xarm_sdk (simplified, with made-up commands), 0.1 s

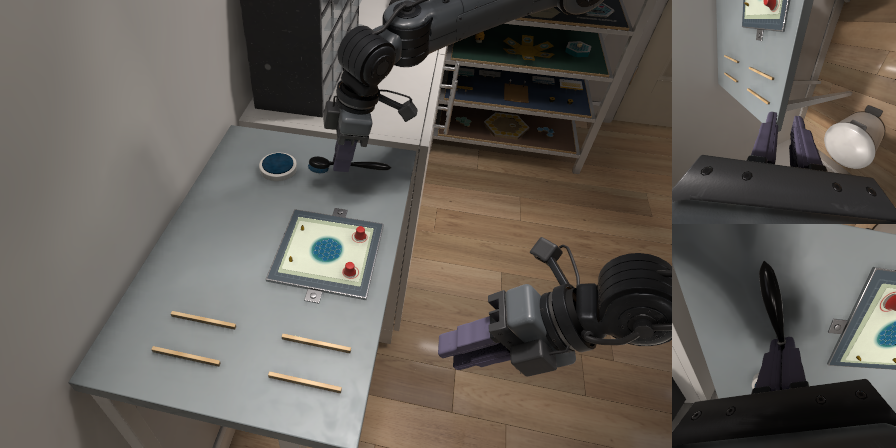R 253 -289 50, 17 -5 -98, 25 97 0, 5. L 259 135 90, 62 -36 -69, -60 35 -72, 20. Base. Camera 498 385 641, -23 -65 -72, -94 33 0
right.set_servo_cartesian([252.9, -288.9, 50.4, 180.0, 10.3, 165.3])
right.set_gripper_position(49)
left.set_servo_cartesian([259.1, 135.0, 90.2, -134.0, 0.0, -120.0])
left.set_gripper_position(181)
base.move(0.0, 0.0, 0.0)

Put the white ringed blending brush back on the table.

right.set_servo_cartesian([251.4, -294.4, 36.5, 180.1, 10.8, 162.9])
right.set_gripper_position(0)
left.set_servo_cartesian([259.4, 134.9, 90.2, -133.9, -0.1, -120.0])
